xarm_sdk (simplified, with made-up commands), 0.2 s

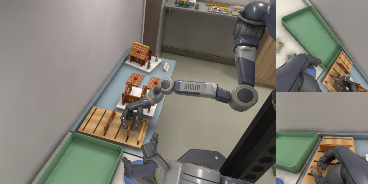R 544 104 57, 12 71 -69, 98 -18 -1, 18, tips 15 30 124, 24 63 125, 7 64 125, -10 40 66, -21 39 59. L 490 315 225, 13 -92 -37, -66 -36 66, 96, tips 15 12 123, 21 -106 124, 4 -106 125, -13 -107 122, -28 -104 102. Base. Camera 492 633 722, 4 -75 -66, -99 -10 5
right.set_servo_cartesian([543.9, 104.3, 57.3, -179.5, -46.5, 79.4])
right.set_gripper_position(160)
right.move_thumb(14.6, 30.4, 124.2)
right.move_index(24.2, 63.3, 124.9)
right.move_middle(6.8, 63.7, 125.4)
right.move_ring(-9.7, 40.3, 65.9)
right.move_little(-21.0, 39.0, 59.3)
left.set_servo_cartesian([490.4, 315.2, 225.0, 119.1, -40.6, -11.8])
left.set_gripper_position(850)
left.move_thumb(15.0, 12.0, 123.1)
left.move_index(21.1, -105.7, 124.2)
left.move_middle(4.0, -106.2, 125.3)
left.move_ring(-12.6, -106.9, 121.6)
left.move_little(-28.2, -104.4, 102.2)
base.move(0.0, 0.0, 0.0)

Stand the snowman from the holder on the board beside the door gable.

right.set_servo_cartesian([545.2, 113.2, 48.1, -179.8, -45.8, 79.7])
right.move_thumb(14.8, 30.3, 124.2)
right.move_index(24.1, 62.7, 125.3)
right.move_middle(6.7, 63.8, 125.4)
right.move_ring(-9.8, 40.2, 66.0)
right.move_little(-20.7, 39.1, 59.4)
left.set_servo_cartesian([490.3, 315.1, 225.1, 119.1, -40.6, -11.8])
